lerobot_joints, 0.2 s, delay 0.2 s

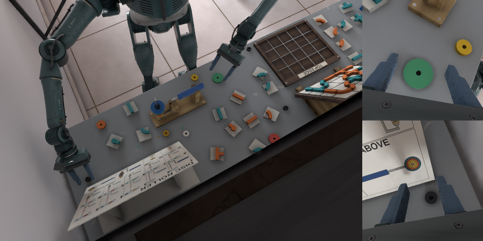R joints 88 43 -112 41 -55 32 -26, 720 -439 51, 69 12 -72, 18 -98 0, 42. L joints 102 83 -125 134 -103 27 -4, 376 197 46, 41 -59 -70, -82 -57 0, 72. Torso joints 294. Base. Camera 897 -70 981, -34 5 -94, 21 98 -2
{"right_j1.pos": 88.5, "right_j2.pos": 43.0, "right_j3.pos": -111.8, "right_j4.pos": 41.5, "right_j5.pos": -55.2, "right_j6.pos": 32.2, "right_j7.pos": -25.6, "right_grip.pos": 39, "left_j1.pos": 101.6, "left_j2.pos": 82.8, "left_j3.pos": -125.3, "left_j4.pos": 133.9, "left_j5.pos": -102.6, "left_j6.pos": 26.7, "left_j7.pos": -4.0, "left_grip.pos": 65, "t1.pos": 294.3, "forward.pos": 0.0, "left.pos": 0.0, "turn_left.pos": 0.0}

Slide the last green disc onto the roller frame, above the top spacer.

{"right_j1.pos": 88.5, "right_j2.pos": 43.0, "right_j3.pos": -111.8, "right_j4.pos": 41.6, "right_j5.pos": -55.2, "right_j6.pos": 32.2, "right_j7.pos": -25.6, "right_grip.pos": 39, "left_j1.pos": 97.3, "left_j2.pos": 80.3, "left_j3.pos": -126.6, "left_j4.pos": 131.3, "left_j5.pos": -107.1, "left_j6.pos": 22.1, "left_j7.pos": -2.6, "left_grip.pos": 61, "t1.pos": 294.3, "forward.pos": -0.1, "left.pos": -0.1, "turn_left.pos": 0.0}
